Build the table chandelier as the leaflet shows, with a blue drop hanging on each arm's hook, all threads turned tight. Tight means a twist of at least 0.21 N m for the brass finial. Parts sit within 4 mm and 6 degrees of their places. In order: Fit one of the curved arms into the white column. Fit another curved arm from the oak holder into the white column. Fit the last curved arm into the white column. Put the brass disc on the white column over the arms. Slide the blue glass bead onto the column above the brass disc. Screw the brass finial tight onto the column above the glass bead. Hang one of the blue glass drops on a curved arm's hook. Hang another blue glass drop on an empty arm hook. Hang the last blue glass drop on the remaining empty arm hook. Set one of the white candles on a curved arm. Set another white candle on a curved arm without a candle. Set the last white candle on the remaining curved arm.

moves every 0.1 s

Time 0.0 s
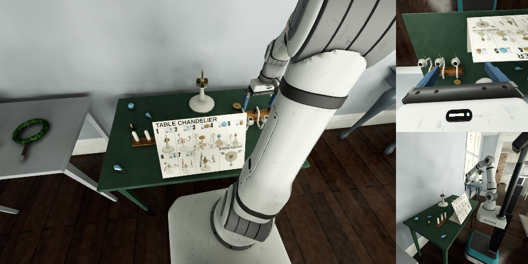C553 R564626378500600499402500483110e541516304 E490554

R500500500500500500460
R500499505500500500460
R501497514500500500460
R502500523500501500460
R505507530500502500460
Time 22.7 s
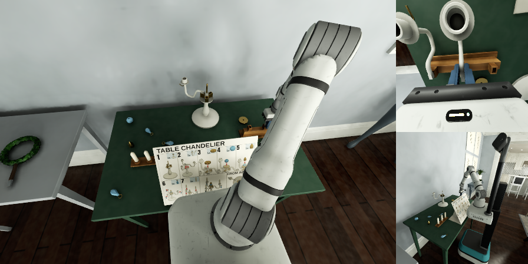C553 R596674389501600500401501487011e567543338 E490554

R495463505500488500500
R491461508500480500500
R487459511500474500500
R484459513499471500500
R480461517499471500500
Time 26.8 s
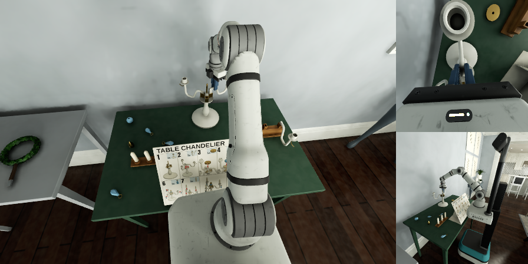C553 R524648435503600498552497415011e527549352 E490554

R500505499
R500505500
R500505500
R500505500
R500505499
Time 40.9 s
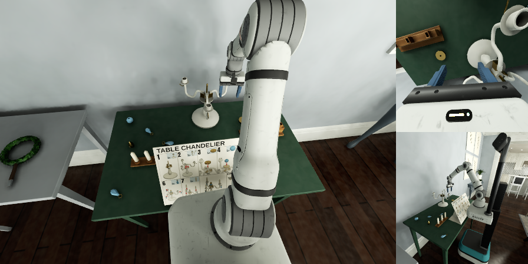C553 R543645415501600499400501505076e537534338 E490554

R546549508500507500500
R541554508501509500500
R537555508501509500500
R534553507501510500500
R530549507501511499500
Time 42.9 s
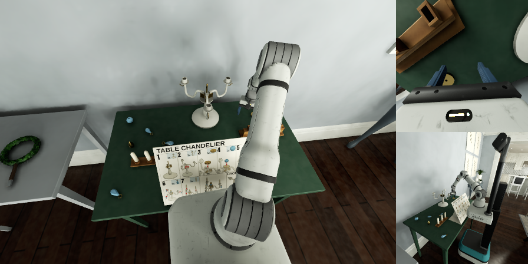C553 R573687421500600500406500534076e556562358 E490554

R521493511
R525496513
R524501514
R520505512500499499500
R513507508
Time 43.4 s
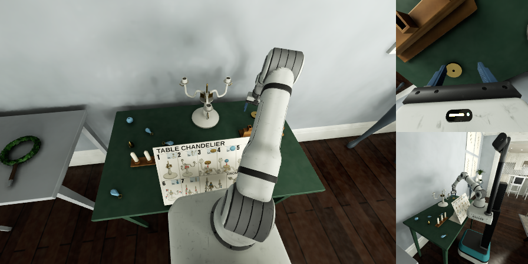C553 R584686427500600500406500534076e561567359 E490554

R507506506
R503504502
R502502501
hold
hold
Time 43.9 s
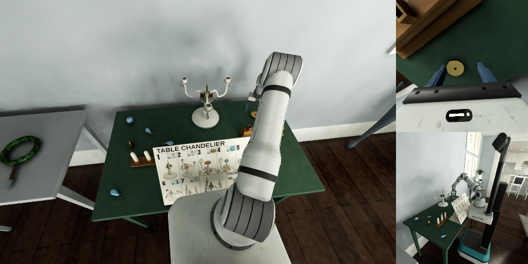C553 R586688428501600500406501534076e562570360 E490554

hold
R505495503
R510492507500500501500
R516495509500501501500
R518501509
R515504507
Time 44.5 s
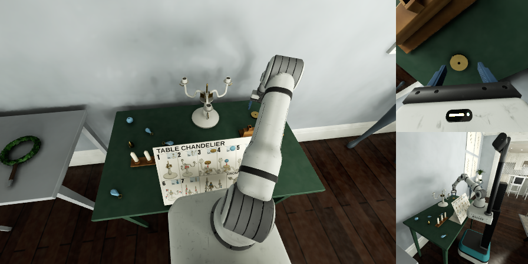C553 R592687432500600500406500534076e565574360 E490554

R509505503
R504504501
R502503501
hold
hold
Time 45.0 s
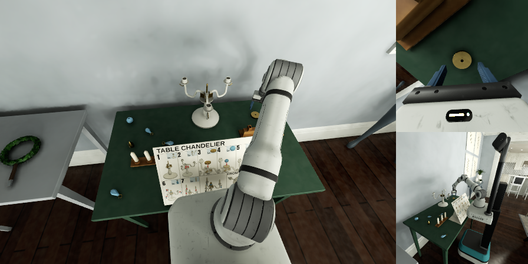C553 R594689433500600500406500534076e566577361 E490554

hold
R500509500
R500519500
R500526500
R500525500
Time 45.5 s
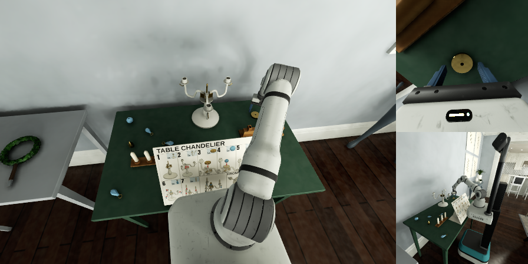C553 R594696433500600500406500534076e567581362 E490554

R500520500
R500513500
R500506500
hold
hold
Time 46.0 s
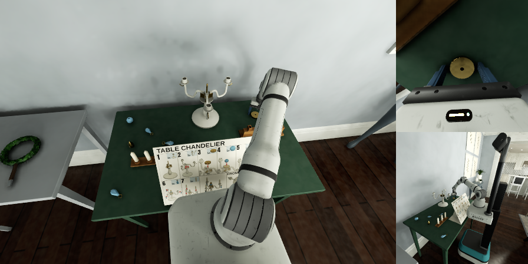C553 R594701433500600500406500534076e567585364 E490554

R500500500500500500476
hold
hold
hold
hold
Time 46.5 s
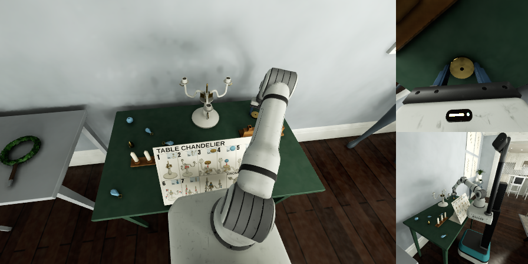C553 R594701433500600500406500534058e568585364 E490554

hold
hold
R500500500500500500493
R500500500500500500504
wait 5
R500490499
R498479499500499500500
R490464496500498500500
R480454493500496500500
R469448490500495500500
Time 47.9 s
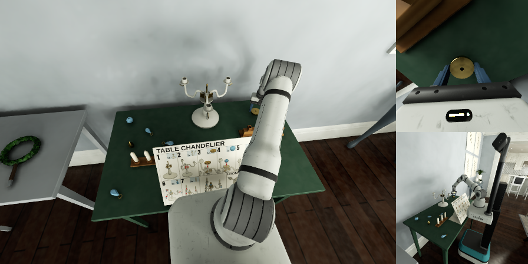C553 R591689431500600500405500532058e565574361 E490554

R462448487500493500500
R458450486500492500500
R457451485499491500500
R456452486499491500500
R455452488500491500500
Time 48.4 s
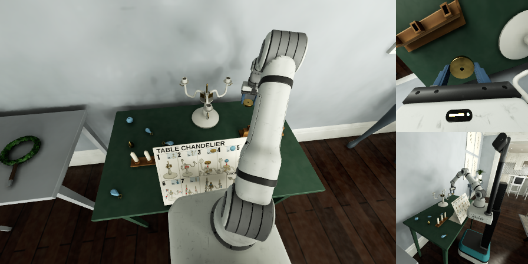C553 R570664425500600500402500518058e552551351 E490554

R454453490500492501500
R453453493500493501500
R451455496499494500500
R449458499499494500500
R446463503500495500500
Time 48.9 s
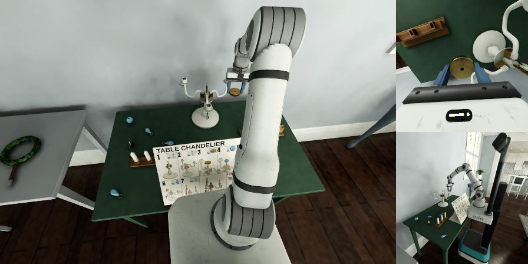C553 R546641422500600500400500506058e538537340 E490554

R444469506500496501500
R445477509500497501500
R449486511500497501500
R458493511
R466497510500498500500
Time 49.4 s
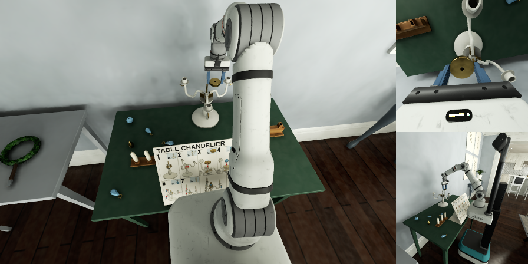C553 R520631426500600500400500501058e527536340 E490554

R477499506
R487500504
R494500502
R496499501
hold
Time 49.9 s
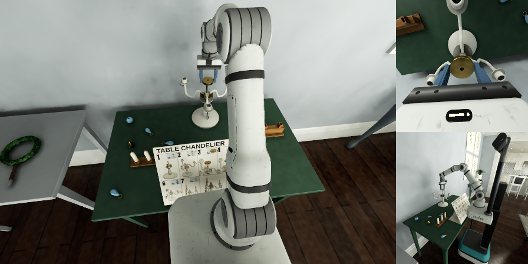C553 R513631428500600500400500499058e524538342 E490554

R499499500
hold
R500500500
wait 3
R500500500
R500501500
R500503501501500500500
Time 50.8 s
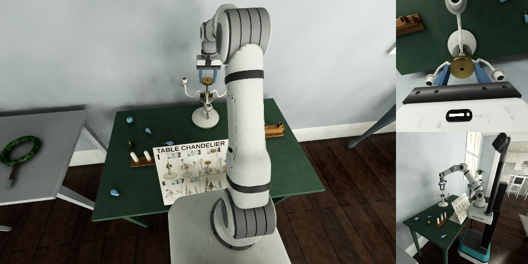C553 R513631428500600500400500499058e524538342 E490554

R499505501
R499505500
R500505500
R501504500
R500504500
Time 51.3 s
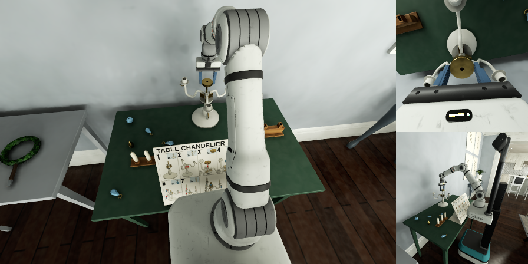C553 R513634429500600501400500499058e523539343 E490554

R500504500
R500505500
R500505500
R500505500
R500505499
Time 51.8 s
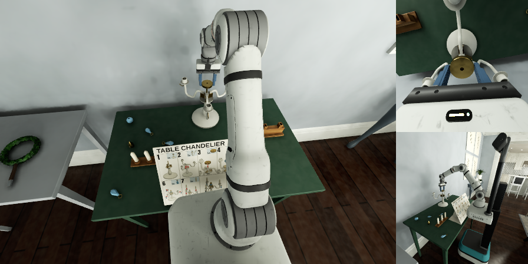C553 R513636429500600501400500499058e523540343 E490554

R500505499
R500505500
R500505500
R500505500
R500505500
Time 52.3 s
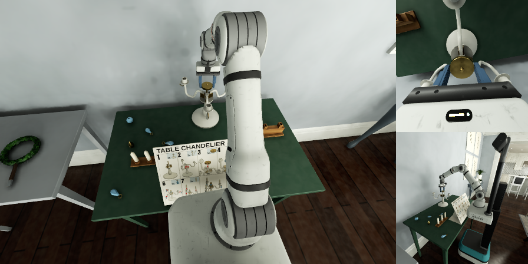C553 R513639429500600501400500499058e523541344 E490554

R500505499
R500505499
R500505499
R500505500
R500506500
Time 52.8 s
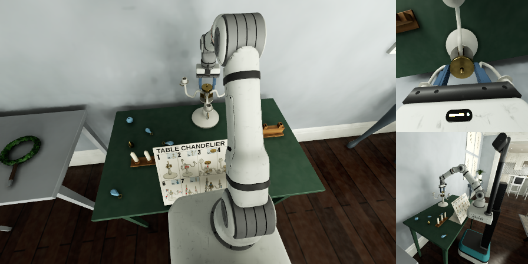C553 R513642429500600501400500499058e523542345 E490554

R500505500
R500505499
R500505499
R500505500
R500505500
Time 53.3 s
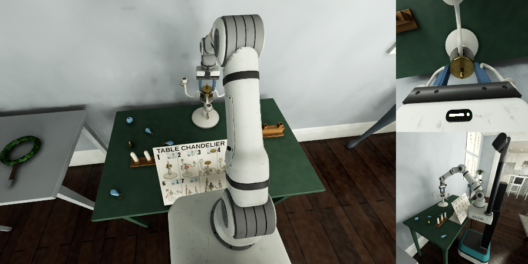C553 R513645429500600501400500499058e523543346 E490554

R500505500
R500505499
R500505499
R500504500
R500503500
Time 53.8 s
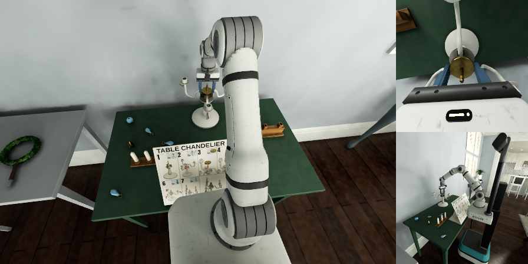C553 R513648429500600501400500499058e523544347 E490554

hold
R500500499500500500519
hold
hold
R500500500
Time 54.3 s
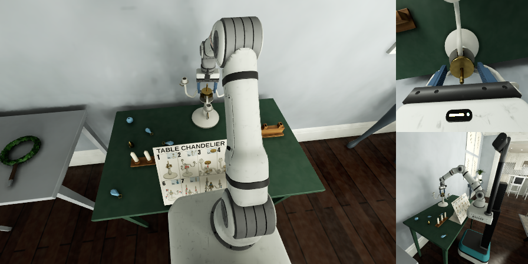C553 R513648429500600501400500499077e523544347 E490554

hold
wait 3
R500491500
R500480500500500500480
R500467504
R500460508
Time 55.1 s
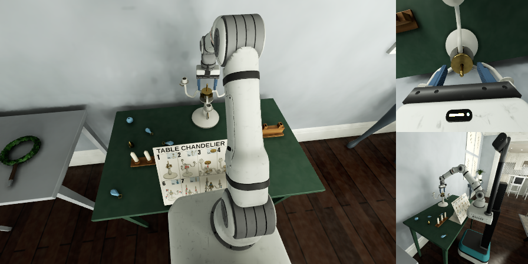C553 R513642429500600501400500499068e523542345 E490554

R502457517500499500500
R505459524500497500500
R510467526499495500500
R514477523499493500500
R514486517
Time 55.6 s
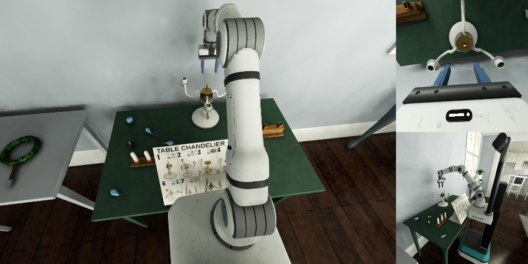C553 R516624440500600500400500493057e525545349 E490554

R511492510500498500500
R505497504
R501499502
hold
hold
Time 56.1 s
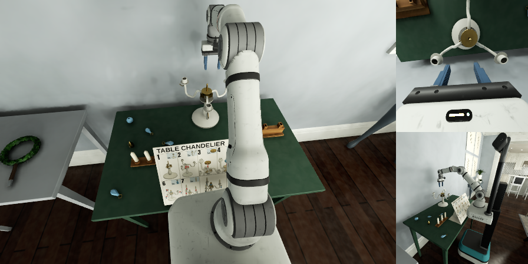C553 R519622443500600500400500491057e526548351 E490554

hold
B498500500
B491500500
B482500500
B472500500
B462500500
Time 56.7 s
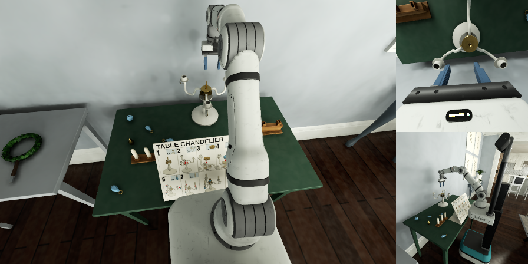C553 R519622443500600500400500491057e526548351 E490554

B454500500
B447500500
B441500500
B437500500
B435500501
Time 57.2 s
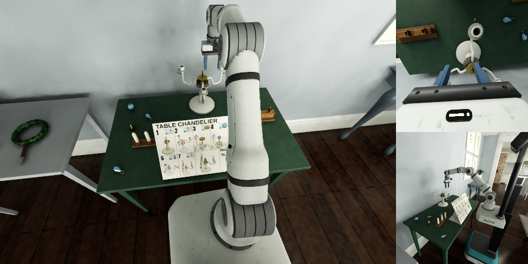C553 R519622443500600500400500491057e527547347 E490554

B434500501
B435500501
B438500501
B443500501
B449500501
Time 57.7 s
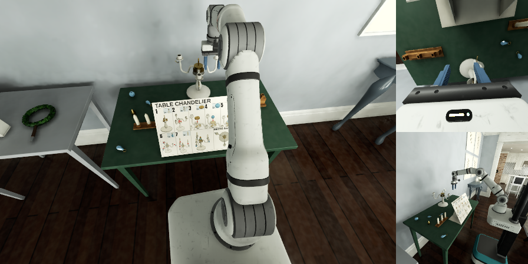C553 R519621443500600500400500491057e526547351 E490554

B457500501
B466500501
B475500501
B485500501
B495500503
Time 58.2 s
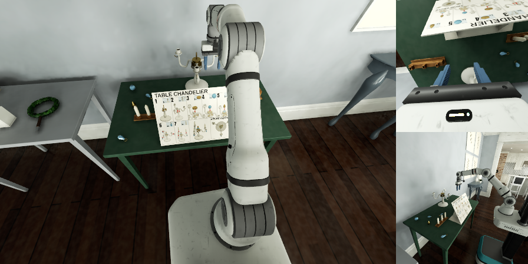C553 R519621443500600500400500491057e526547351 E490554

B500500509
B501500519
B500500531
R499498498 B500501542
R498500500500499500500 B500502553
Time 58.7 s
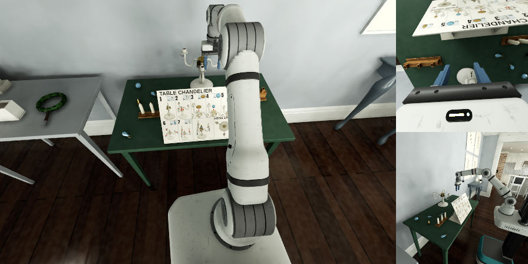C553 R519621443500600500400500491057e526547351 E490554

B501502567
B501503578
R499501500 B501505588
R498500500 B501507595
B501509600
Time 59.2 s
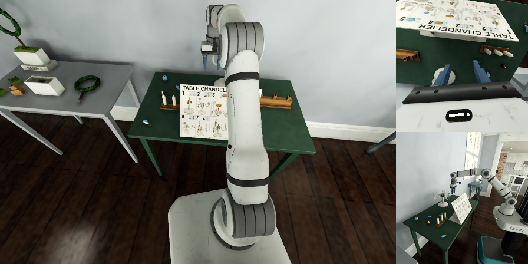C553 R518622443500600500400500491057e526547351 E490554

B501511605
R499500499 B502515607
B503518608
B504520608
B505524606
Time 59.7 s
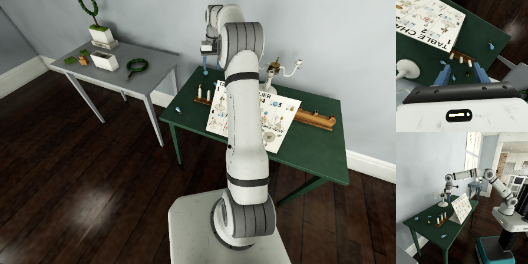C553 R518622443500600500400500491057e526547351 E490554

B507528600
B508530592
B507532586
B506535574
R501500501 B505538563
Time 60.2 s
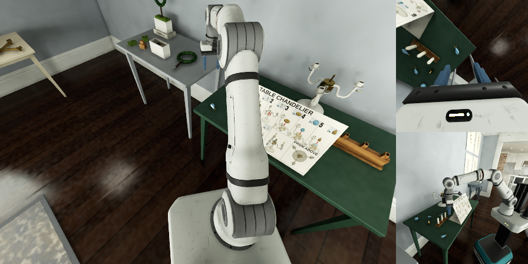C553 R518621443500600500400500491057e526547351 E490554

B503540555
B503543545
B502545534
R501500500 B501546526
B500548515
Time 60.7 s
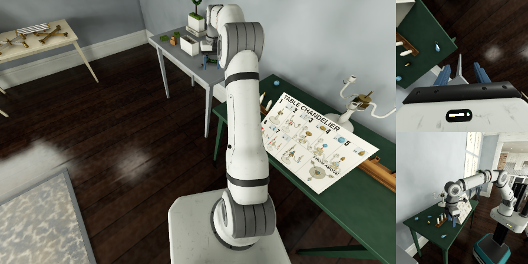C553 R518621443500600500400500490057e526547351 E490554

R502500500 B499549507
B500549503
B504549498
B509550487
R501501501 B515549473
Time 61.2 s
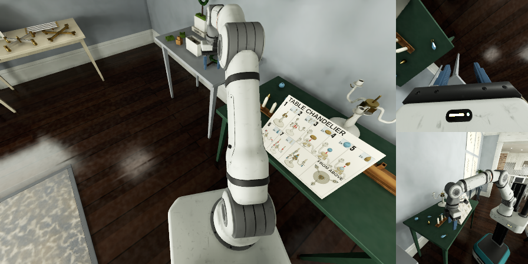C553 R518621443500600500400500490057e526547351 E490554

R502501501500501500500 B519549461
R502499500 B524548449
B528546437
B533544427
R502501501 B536542419
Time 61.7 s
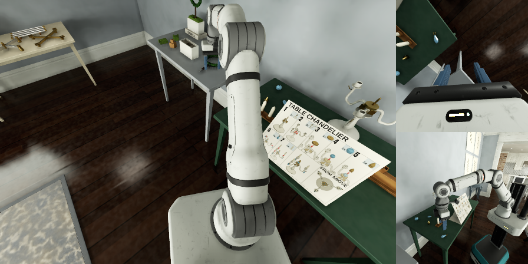C553 R519621443500600500400500491057e526547351 E490554

B539540412
B542537409
R501501500 B545534405
B547531402
B549528399
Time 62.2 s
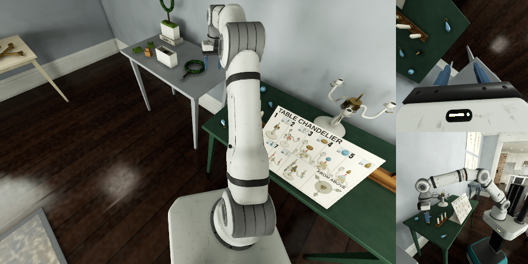C553 R520622443500600500400500491057e526547351 E490554

B549524398
B549521399
B549518399
R501499500 B549514401
B547511403
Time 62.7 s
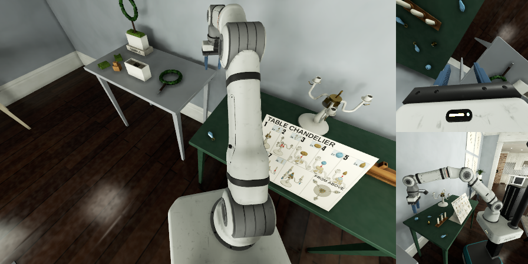C553 R520622443500600500400500491057e526547351 E490554

B545508405
B543505410
B541502414
B537500420
B533498428
